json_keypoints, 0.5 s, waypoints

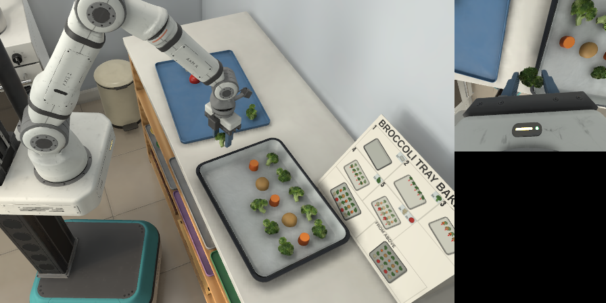R 531 100 103, 0 1 -100, 68 -73 0, 47. Base. Camera 514 -705 1030, 3 63 -78, 100 0 4
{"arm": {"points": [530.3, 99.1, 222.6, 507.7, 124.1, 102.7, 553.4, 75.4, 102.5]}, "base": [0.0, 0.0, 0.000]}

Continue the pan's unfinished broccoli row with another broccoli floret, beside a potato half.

{"arm": {"points": [607.0, -25.3, 199.9, 581.4, -7.8, 79.9, 634.1, -41.5, 80.0]}, "base": [-0.2, 0.0, 0.000]}
